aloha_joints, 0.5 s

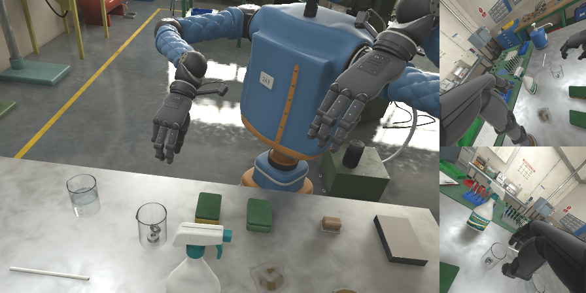R joints 93 11 -86 86 -132 58 -126, 607 86 211, 22 13 -97, 83 49 26, 42, tips 17 17 124, 26 76 125, 6 76 125, -13 40 67. L joints 111 73 -64 110 86 -98 35, 455 388 399, 0 0 -100, -100 0 0, 96, tips 17 13 122, 29 -106 123, 6 -107 125, -18 -107 121. Torso joints 370. Camera 954 616 698, -55 -59 -59, -76 64 8
[1.938, 1.269, -1.116, 1.916, 1.507, -1.707, 0.619, 1.00, 0.017, 0.013, 0.122, 0.029, -0.106, 0.123, 0.006, -0.107, 0.125, -0.018, -0.107, 0.121, 1.620, 0.198, -1.493, 1.497, -2.309, 1.014, -2.194, 0.43, 0.017, 0.017, 0.124, 0.026, 0.076, 0.125, 0.006, 0.076, 0.125, -0.013, 0.040, 0.067, 0.370]

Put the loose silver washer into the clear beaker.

[1.938, 1.270, -1.117, 1.917, 1.507, -1.707, 0.619, 1.00, 0.017, 0.013, 0.122, 0.029, -0.106, 0.123, 0.006, -0.107, 0.125, -0.018, -0.107, 0.121, 1.619, 0.196, -1.494, 1.490, -2.307, 1.010, -2.199, 0.44, 0.017, 0.017, 0.124, 0.026, 0.076, 0.125, 0.006, 0.075, 0.125, -0.013, 0.040, 0.067, 0.370]
